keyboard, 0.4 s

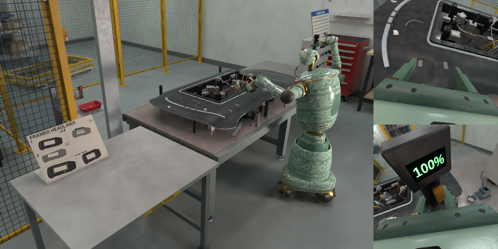R 1255 634 3061, -55 38 75, 81 0 59, 30. L 449 856 2333, -56 65 52, 67 -1 74, 91. Base. Camera 1872, 0 44 90, 100 0 0

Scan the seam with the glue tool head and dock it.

R> x10 B -12 -99 -0.1
